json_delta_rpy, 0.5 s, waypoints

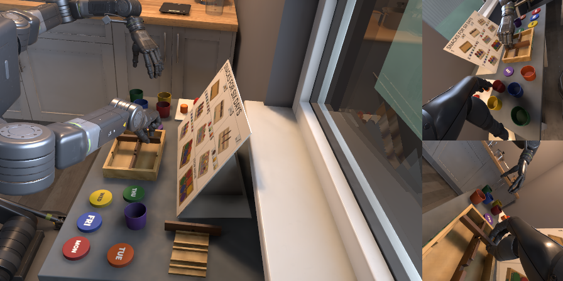R 489 28 56, 25 21 -94, 0 98 22, 3, tips 17 40 124, 22 59 124, 4 58 122, -10 40 66, -21 39 60. L 441 348 142, 0 0 -100, -65 76 0, 96, tips 15 12 123, 21 -106 124, 4 -106 125, -13 -107 122, -28 -104 102. Base. Camera 597 -821 641, 8 82 -56, 100 -5 8

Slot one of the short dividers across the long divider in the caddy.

{"right": {"position": {"x": 1.4, "y": 5.4, "z": -4.1}, "rotation": {"roll": -14.0, "pitch": 0.8, "yaw": -0.1}, "grip": 0.00, "thumb": {"thumb_x": 0.8, "thumb_y": 13.8, "thumb_z": -5.1}, "index": {"index_x": -0.7, "index_y": -6.0, "index_z": -2.1}, "middle": {"middle_x": 0.3, "middle_y": -5.0, "middle_z": -2.5}, "ring": {"ring_x": -0.1, "ring_y": 0.1, "ring_z": 0.0}, "little": {"little_x": 0.4, "little_y": 0.1, "little_z": 0.2}}, "left": {"position": {"x": 0.0, "y": 0.3, "z": -0.2}}, "base": {"forward": -0.1, "left": 0.1, "turn_left": 0.0}}
